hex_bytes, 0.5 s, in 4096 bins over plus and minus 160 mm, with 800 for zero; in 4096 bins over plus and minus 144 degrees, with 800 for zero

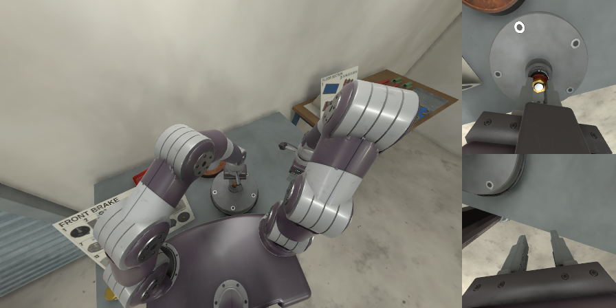R 269 600 325, 0 100 0, 51 0 86, 42. L 17 669 326, 1 100 2, 100 -1 -2, 23. Base. Camera 845, 0 81 59, 100 0 0

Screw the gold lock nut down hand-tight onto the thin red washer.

8008008008008008008DC8018017F88027FFB78E6B800800800
